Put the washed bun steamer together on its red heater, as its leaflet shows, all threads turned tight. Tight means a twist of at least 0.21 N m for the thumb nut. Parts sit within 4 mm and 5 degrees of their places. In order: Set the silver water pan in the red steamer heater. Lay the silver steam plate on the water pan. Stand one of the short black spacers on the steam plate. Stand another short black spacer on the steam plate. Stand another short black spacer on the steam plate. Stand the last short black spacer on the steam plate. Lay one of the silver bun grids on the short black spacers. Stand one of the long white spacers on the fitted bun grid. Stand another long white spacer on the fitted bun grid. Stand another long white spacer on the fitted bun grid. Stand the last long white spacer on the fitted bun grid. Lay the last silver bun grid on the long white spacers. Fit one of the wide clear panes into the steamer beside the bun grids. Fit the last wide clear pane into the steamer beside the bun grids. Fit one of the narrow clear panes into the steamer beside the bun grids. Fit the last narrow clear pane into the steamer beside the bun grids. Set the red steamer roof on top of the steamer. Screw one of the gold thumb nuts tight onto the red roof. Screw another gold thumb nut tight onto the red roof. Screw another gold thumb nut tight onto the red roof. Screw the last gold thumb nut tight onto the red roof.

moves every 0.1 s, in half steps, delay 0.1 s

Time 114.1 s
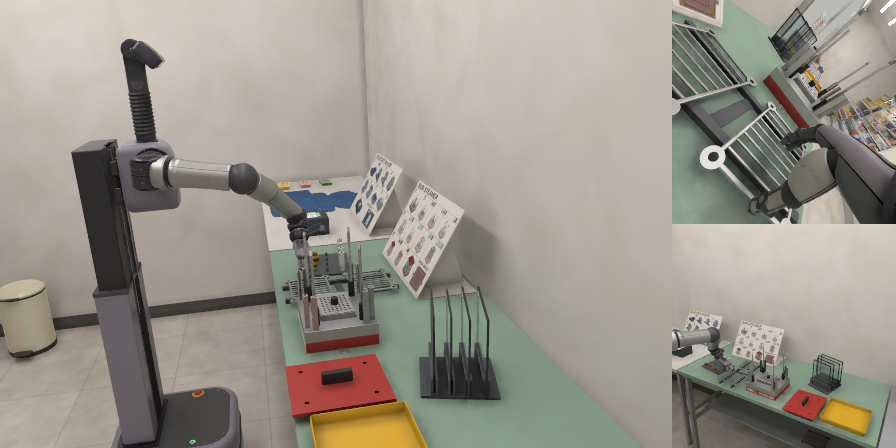C517 R465670665501600492518492402073t513496604i520582605m505582605r492534555e425583644

R496532502500498498500
R498530502
R498526502
R498516502
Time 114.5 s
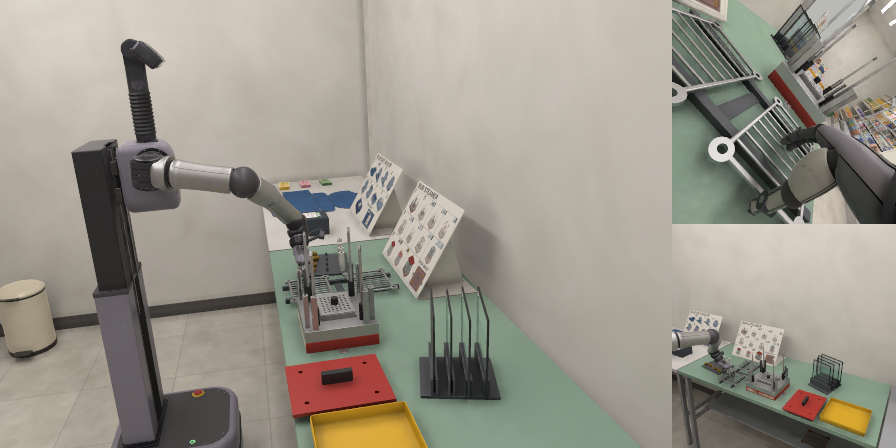C517 R465675665502600492518491402073t513496604i520582605m505583605r492534555e425586646

R498510502
hold
hold
hold
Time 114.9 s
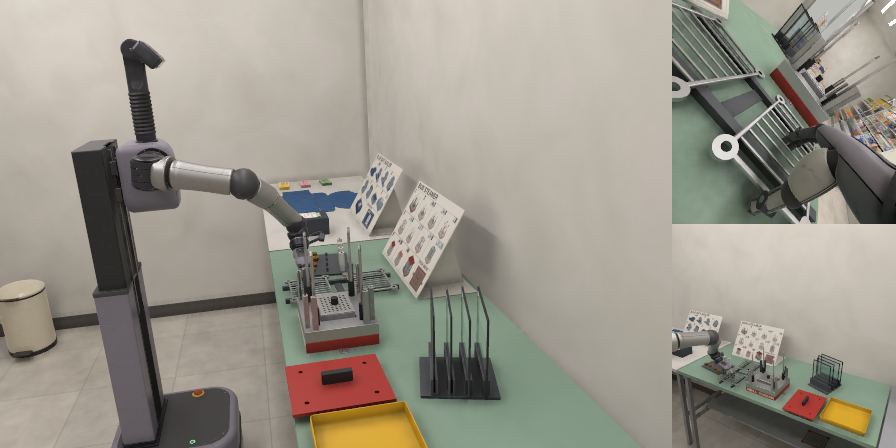C517 R465676666502600491518491402074t513496604i520583605m505582605r492534555e424587647

Rt500509500
Rt500503500i500498500m500498500
Rt500510501i500493501m500494500r500500499
Rt500518501i500488502m500488500r500500497
Rt501526500i499485502m500486500
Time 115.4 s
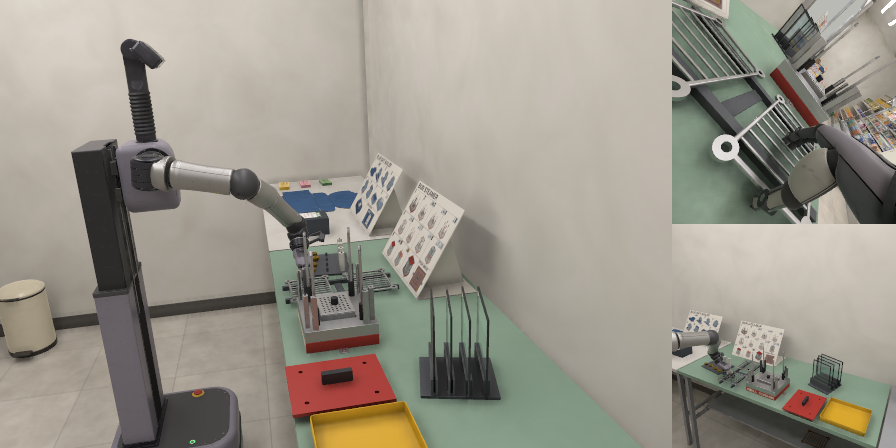C517 R465676666502600491518491402068t513501605i520581605m506581605r492534554e424587647

Ri499487501
R498482502t501526498i499485500m499486499r500500498e502494492
R498454502r500500498e502476478
R502416498t501526498r500500498
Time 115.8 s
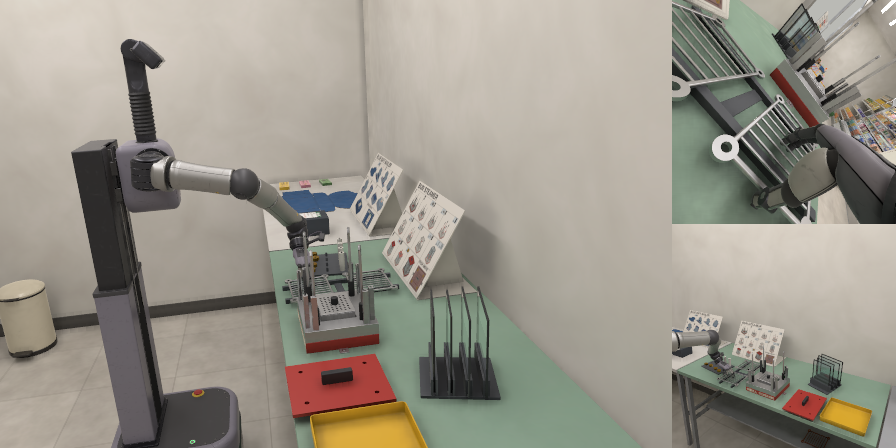C517 R465674666502600492519491402066t513501605i520580605m505580605r492534551e425586646

R508380492
R516360486i499486501m500486499r500500498
R524354478e491416454
R530356470498502500500e487426456
